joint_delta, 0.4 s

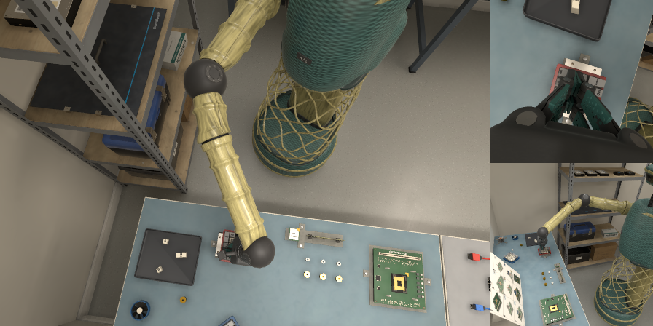R joints 100 -9 60 60 96 81 126, 866 200 61, 21 -32 -92, -86 -52 -1, 0. Torso joints 635. Base. Camera 874 268 1109, -26 -21 -94, -62 78 0

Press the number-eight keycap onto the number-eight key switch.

R490496494492497496498501 T499
